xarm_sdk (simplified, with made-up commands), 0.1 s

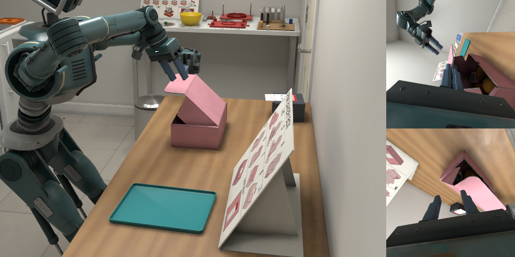R 474 -119 244, 44 15 -89, -76 59 -28, 48. L 451 102 183, -1 -100 0, -2 0 -100, 2. Base. Camera 762 -1705 723, -14 92 -38, 99 15 0
right.set_servo_cartesian([474.0, -119.1, 243.5, -162.7, 22.0, -121.0])
right.set_gripper_position(368)
left.set_servo_cartesian([451.3, 101.5, 182.8, -90.2, -1.2, 179.6])
left.set_gripper_position(13)
base.move(0.0, 0.0, 0.0)

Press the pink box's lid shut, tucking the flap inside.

right.set_servo_cartesian([473.1, -89.0, 236.7, -163.0, 17.5, -115.1])
right.set_gripper_position(643)
left.set_servo_cartesian([449.7, 101.5, 172.1, -90.4, 8.4, 179.6])
left.set_gripper_position(1)
base.move(0.2, -0.1, 0.0)
